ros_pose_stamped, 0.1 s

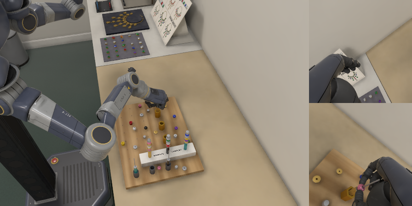R 571 -63 89, 3 4 -100, 100 0 3, 4, tips 18 33 106, 19 59 108, 6 45 65, -10 42 58, -22 41 52. L 505 339 417, 0 0 -100, -100 0 0, 96, tips 15 12 123, 21 -106 124, 4 -106 125, -13 -107 122, -28 -104 102. Base. Camera 390 -814 974, 15 65 -74, 97 -23 -1
right_pose: {position: {x: 0.5709, y: -0.0628, z: 0.0894}, orientation: {x: -0.705, y: -0.708, z: -0.025, w: 0.002}}
right_gripper: {position: 0.0036}
right_thumb: {thumb_x: 0.0179, thumb_y: 0.0332, thumb_z: 0.1062}
right_index: {index_x: 0.0186, index_y: 0.0590, index_z: 0.1082}
right_middle: {middle_x: 0.0065, middle_y: 0.0446, middle_z: 0.0646}
right_ring: {ring_x: -0.0102, ring_y: 0.0424, ring_z: 0.0576}
right_little: {little_x: -0.0216, little_y: 0.0415, little_z: 0.0521}
left_pose: {position: {x: 0.5049, y: 0.3387, z: 0.4167}, orientation: {x: 0.707, y: -0.707, z: -0.001, w: 0.001}}
left_gripper: {position: 0.0960}
left_thumb: {thumb_x: 0.0151, thumb_y: 0.0120, thumb_z: 0.1231}
left_index: {index_x: 0.0211, index_y: -0.1057, index_z: 0.1242}
left_middle: {middle_x: 0.0040, middle_y: -0.1062, middle_z: 0.1253}
left_ring: {ring_x: -0.0125, ring_y: -0.1069, ring_z: 0.1215}
left_little: {little_x: -0.0281, little_y: -0.1044, little_z: 0.1022}
base: {forward: 0.0000, left: 0.0000, turn_left: 0.000}

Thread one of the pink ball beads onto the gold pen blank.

right_pose: {position: {x: 0.5708, y: -0.0629, z: 0.0898}, orientation: {x: -0.705, y: -0.708, z: -0.025, w: 0.002}}
right_gripper: {position: 0.0050}
right_thumb: {thumb_x: 0.0179, thumb_y: 0.0312, thumb_z: 0.1062}
right_index: {index_x: 0.0186, index_y: 0.0610, index_z: 0.1082}
right_ring: {ring_x: -0.0106, ring_y: 0.0418, ring_z: 0.0575}
right_little: {little_x: -0.0209, little_y: 0.0411, little_z: 0.0523}
left_pose: {position: {x: 0.5051, y: 0.3387, z: 0.4166}, orientation: {x: 0.707, y: -0.707, z: -0.001, w: 0.001}}
base: {forward: 0.0001, left: 0.0001, turn_left: 0.000}
